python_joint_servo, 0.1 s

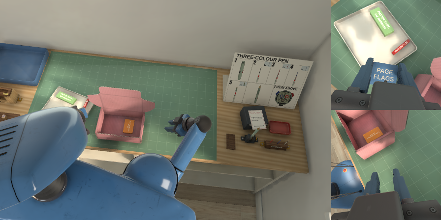R joints 28 9 103 43 -111 -80, 486 -271 155, 24 60 -77, 93 -37 0, 30. L joints -14 -3 111 -25 -80 42, 523 204 116, 53 30 -79, 50 -87 0, 51. Torso joints 732. Base. Camera -94 -227 1381, 48 -1 -88, 9 -99 6
right.servo_j([0.490, 0.152, 1.806, 0.751, -1.930, -1.395])
right.gripper.move(0.030)
left.servo_j([-0.239, -0.046, 1.930, -0.443, -1.392, 0.728])
left.gripper.move(0.051)
torso.move(0.732)
base.move(0.000, 0.000, 0.000)

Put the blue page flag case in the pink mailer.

left.servo_j([-0.354, -0.054, 1.961, -0.438, -1.409, 0.712])
left.gripper.move(0.041)
